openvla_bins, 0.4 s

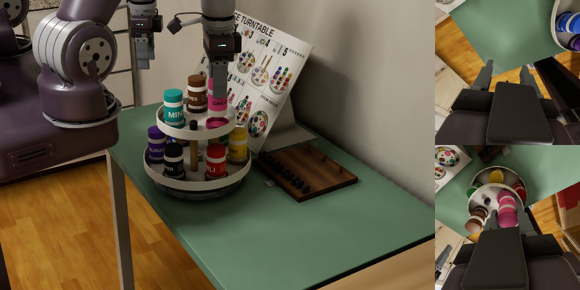R 1 -122 1175, -1 88 48, 16 47 -87, 41. L -184 -221 1441, 0 87 49, -8 48 -87, 60. Base. Camera 704, 0 -88 -48

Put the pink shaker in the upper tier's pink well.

128 131 133 128 127 127 95 128 128 128 128 128 128 162 128 128 128
